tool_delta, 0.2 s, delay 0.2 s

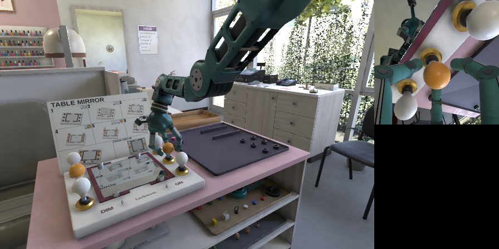R -82 337 762, 19 96 18, 72 -26 64, 53, tips 0 -34 153, 30 17 153, -31 18 153. Base. Camera 427, -1 30 95, 100 2 0

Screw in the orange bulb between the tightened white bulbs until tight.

R499500500500528395499t500501500i500500500m501499499 B500500500
